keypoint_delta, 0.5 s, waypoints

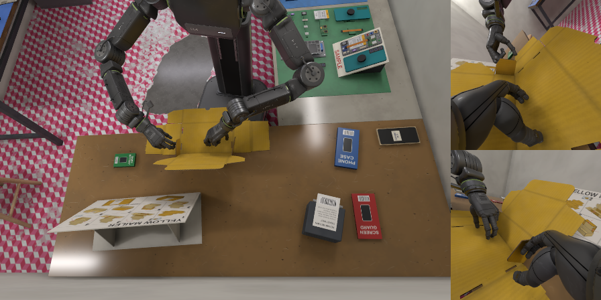R -328 1034 470, 47 88 5, 50 -21 -84, 31, tips 13 17 105, 20 60 105, 5 62 105, -8 34 56, -18 33 51. L -146 1074 480, 1 99 -14, 97 3 25, 61, tips 12 -2 104, 20 -75 106, 6 -76 105, -8 -34 55, -18 -33 50. Base. Camera 1089, -10 92 38, 99 11 0

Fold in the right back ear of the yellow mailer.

R553525508490511430502481441t500501500i500500500m500499500r500500499l500500500 L498508501498500499507502502t504495501i502496499m500500500r500500500l500500501 B500500500
